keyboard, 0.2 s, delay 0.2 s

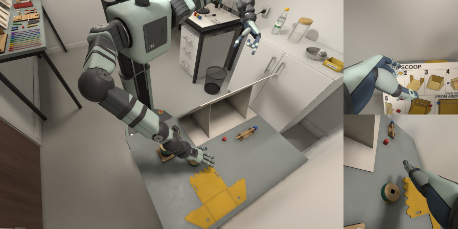R 109 666 275, 1 100 9, 99 1 -14, 22, tips 50 86 63, 22 118 84, 4 123 91, -14 117 86. L 324 357 647, -45 70 -55, -77 1 64, 48, tips 12 2 105, 12 -81 105, 5 -36 62, -9 -33 55. Base. Camera 701, 1 79 62, 100 -2 0

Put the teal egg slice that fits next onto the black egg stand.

R> x22 thumb -19 -21 -4 index 0 -19 -2 middle 1 -17 -25 ring 3 -28 -33
